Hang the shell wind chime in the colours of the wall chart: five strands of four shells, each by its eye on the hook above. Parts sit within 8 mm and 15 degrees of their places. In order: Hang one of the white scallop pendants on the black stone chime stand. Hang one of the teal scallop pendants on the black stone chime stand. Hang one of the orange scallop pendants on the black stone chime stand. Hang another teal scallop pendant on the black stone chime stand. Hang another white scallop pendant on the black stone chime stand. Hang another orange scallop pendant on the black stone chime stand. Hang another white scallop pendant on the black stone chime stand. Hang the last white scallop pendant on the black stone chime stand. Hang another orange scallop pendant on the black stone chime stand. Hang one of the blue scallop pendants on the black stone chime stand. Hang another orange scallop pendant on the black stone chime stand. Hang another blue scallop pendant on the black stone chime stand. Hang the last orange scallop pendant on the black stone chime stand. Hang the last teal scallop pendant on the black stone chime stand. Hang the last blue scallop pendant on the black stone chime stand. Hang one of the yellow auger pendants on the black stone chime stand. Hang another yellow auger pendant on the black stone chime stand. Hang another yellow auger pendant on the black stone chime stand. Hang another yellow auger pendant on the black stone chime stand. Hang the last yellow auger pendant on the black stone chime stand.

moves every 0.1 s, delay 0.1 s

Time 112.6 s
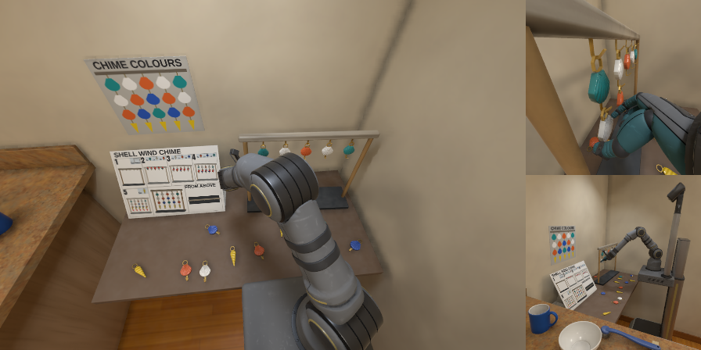C549 R501646384496566575600500505032t513508604i513570605m505536562e508565297 E493549

R495487476497500500500
R488488461495500499500
R479494448492500499500
R470504440489500498500
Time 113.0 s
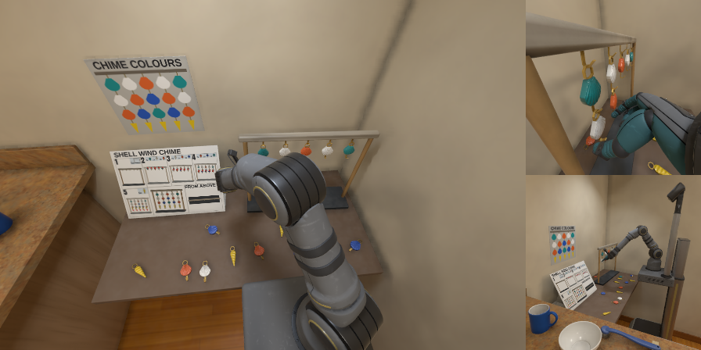C549 R498643375496568573600500505033t513508604i513571605m505536562e510560291 E493549

R463514437486499498500
R458523438485499498500
R457529440484498498500
R456533442484498499500
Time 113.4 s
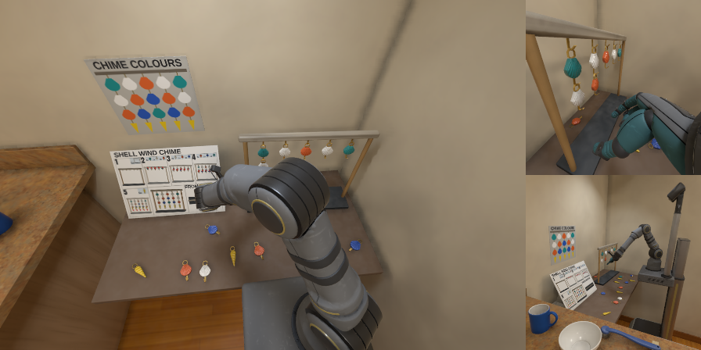C549 R488646357497577564600499506033t513508604i513571605m505536562e508559288 E493549

R456535443484497499500
R456537444484497499500
R456539445484496499500
R457541447484496499500
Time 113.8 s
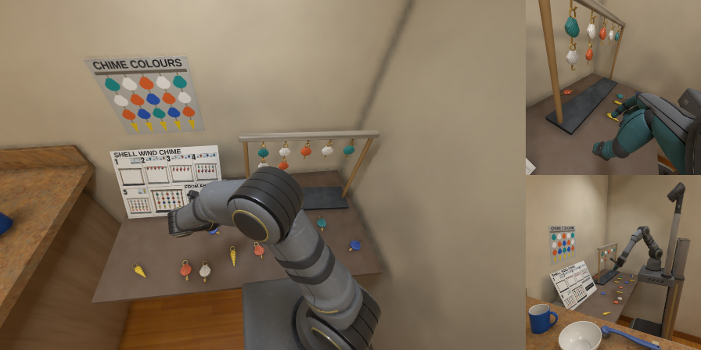C549 R473658337497587549600498509033t513508604i513571605m505536562e500565288 E493549

R458543449484496499500e468532500
R460546451484496499500
R464547455485496499500
R469548462487497500500
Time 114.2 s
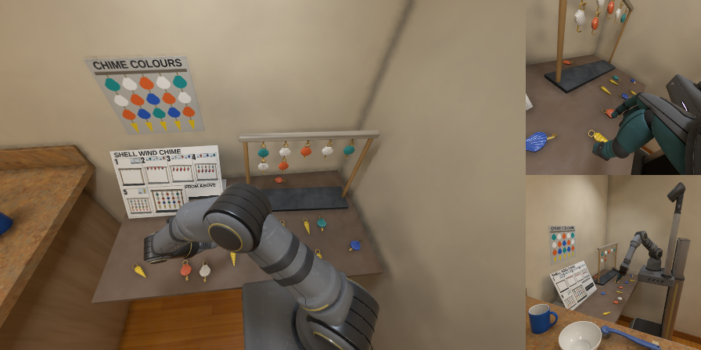C549 R458673319497595532599498514033t513508604i513571605m505536562e490575288 E493549

R476544471489497500500
R484537481
R491525490495499500500
R496513496
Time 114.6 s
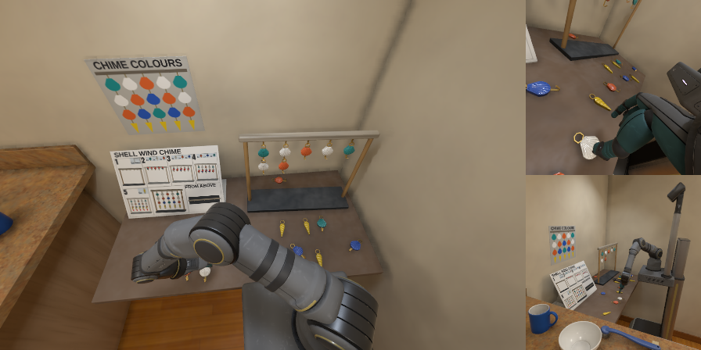C549 R449688307498598519599499517033t513508604i513571605m505536562e482589288 E493549

R499505499
R501501500500500501500
hold
R501499501
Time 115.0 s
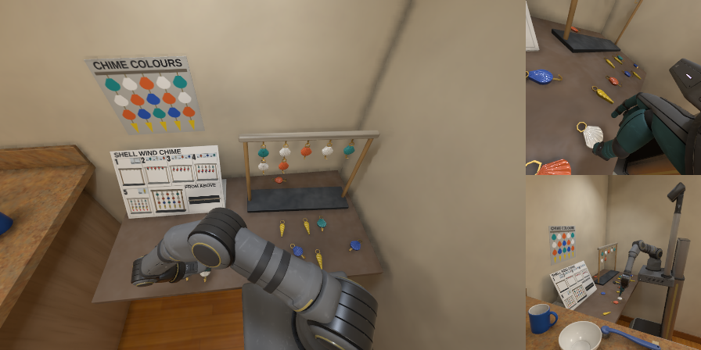C549 R448692305497598517599500517033t513508604i513571605m505536562e480592289 E493549

hold
hold
R500508502
R499518503
R499525503
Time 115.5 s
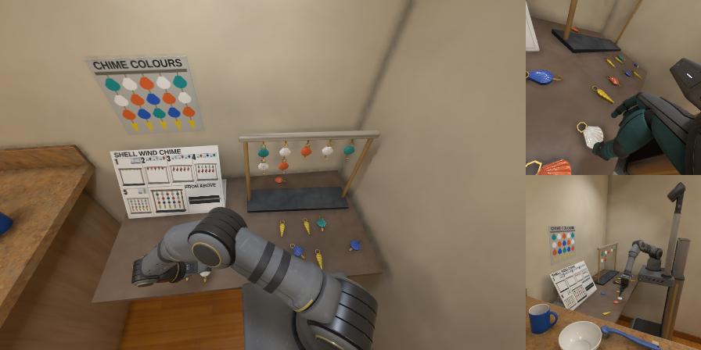C549 R448692306497598518599500517033t513508604i513571605m505536562e480592289 E493549

R500525503
R501520502
R501514502
R500508501
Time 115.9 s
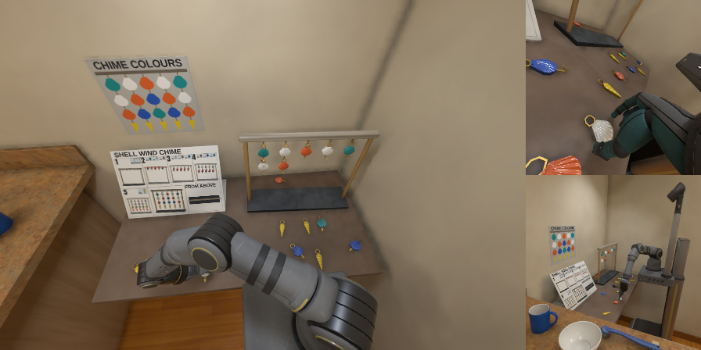C549 R447701307497598518599500517033t513508604i513571605m505536562e478600289 E493549

R500504501
hold
hold
hold
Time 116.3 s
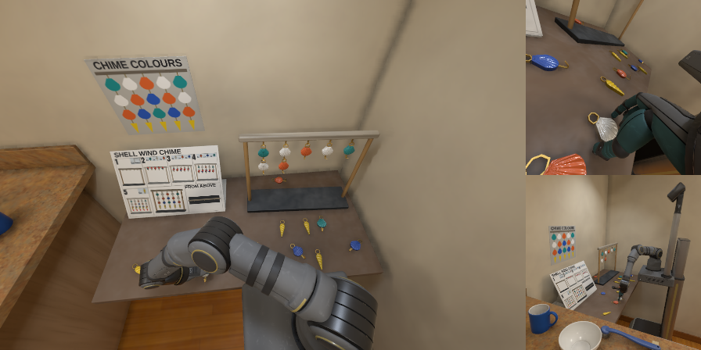C549 R447703307497598518599500517033t513508604i513571605m505536562e478601289 E493549

Rt500506500i500494500
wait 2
Rt500504500i500495500
Rt499504500
Ri499499500
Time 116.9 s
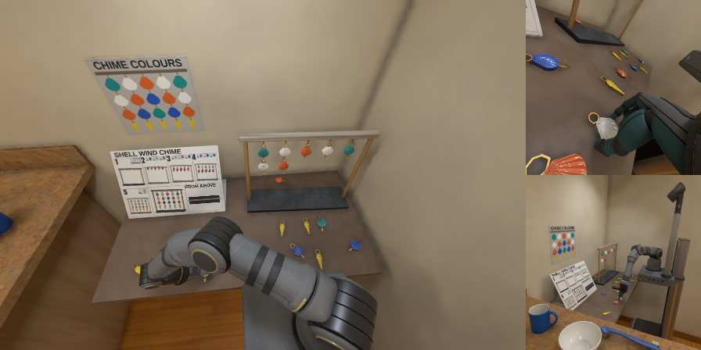C549 R447703307497598518599500517024t513514604i513564605m505536562e478601289 E493549

Ri500498500
Rt500503500i500497500m500500498
Rt501504500i501495500
Rm500500497
R501500500i500495499
Rt500505499i500495499m500500498
hold
